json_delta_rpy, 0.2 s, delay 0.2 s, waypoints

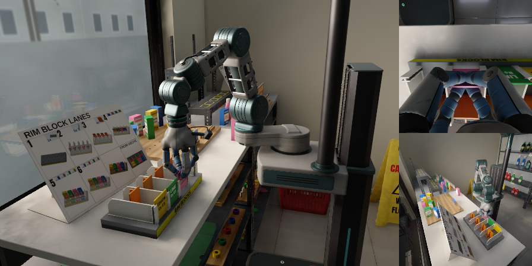R 372 363 965, -2 -3 -100, 73 68 -3, 3, tips 0 -10 157, 10 0 157, 0 12 157, -12 0 156. Base. Camera 4 1202 1395, 32 -89 -31, -94 -33 -4

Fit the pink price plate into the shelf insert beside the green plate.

{"arm": {"position": {"x": 0.0, "y": 0.2, "z": -8.1}, "rotation": {"roll": 0.2, "pitch": -0.1, "yaw": 0.0}, "grip": 0.00, "thumb": {"thumb_x": -0.5, "thumb_y": 21.5, "thumb_z": -14.0}, "index": {"index_x": -31.5, "index_y": -1.5, "index_z": -26.0}, "middle": {"middle_x": -1.5, "middle_y": -29.5, "middle_z": -21.0}, "ring": {"ring_x": 30.5, "ring_y": -1.5, "ring_z": -23.0}}, "base": {"forward": 0.1, "left": 0.0, "turn_left": -0.1}}
